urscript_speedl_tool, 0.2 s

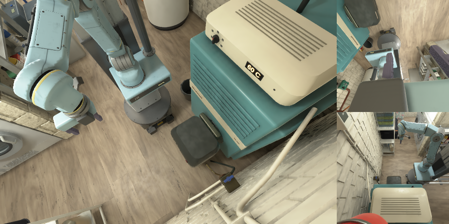R -289 440 178, 0 100 0, -86 0 -52, 72. Base. Camera 1507, -13 91 39, 99 14 0

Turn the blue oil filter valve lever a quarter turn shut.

speedl(in_tool([0.000, 0.000, 0.084, 0.00, 0.00, 0.00]), a=5)
rq_move(0)
set_base([0.000, 0.000, 0.00])
